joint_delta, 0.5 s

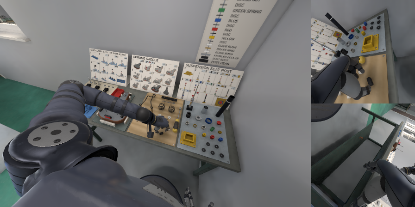R joints -50 12 -5 100 125 -31 135, 229 -164 702, 95 -2 -30, -5 98 -22, 96, tips 15 -12 123, 21 106 124, 4 106 125, -13 107 122, -28 104 102. L joints 60 63 -100 124 33 -36 39, 398 167 835, 0 0 -100, -71 70 0, 24, tips 15 -20 124, 15 -74 125, 6 -43 74, -10 -40 66, -22 -39 60. Torso joints 739. Head 32 49. Camera 117 41 1448, 56 35 -75, 52 -85 0

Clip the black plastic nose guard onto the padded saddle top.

Rt500500500r500500500 L463485504468457520514500t500500500i500500500m500500499r500500500l500500500
